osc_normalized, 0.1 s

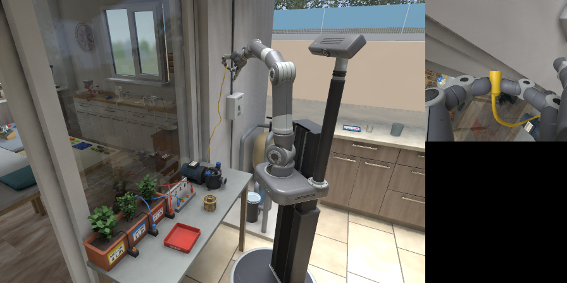R 127 -661 801, 37 -81 -46, -72 6 -69, 10, tips 0 -18 157, 30 94 176, 0 15 160, -30 94 177. Base. Camera 695 963 1018, -25 -88 -41, -96 28 -1

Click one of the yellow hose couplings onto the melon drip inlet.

[0.004, 0.028, 0.198, -0.050, -0.073, -0.007, 1.00, 0.000, 0.000, 0.000, 0.000, 0.000, 0.000, 0.000, 0.000, 0.000, 0.000, 0.000, 0.000, 0.000, 0.000, 0.000]
